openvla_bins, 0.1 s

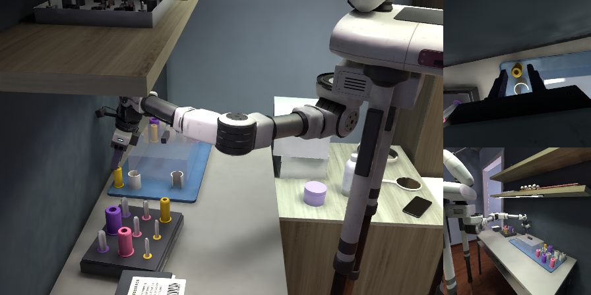R -321 42 1377, -33 84 44, 2 -46 89, 41. Base. Camera 1555, 3 -89 -46

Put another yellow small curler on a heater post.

128 131 129 128 128 128 96 128 128 128
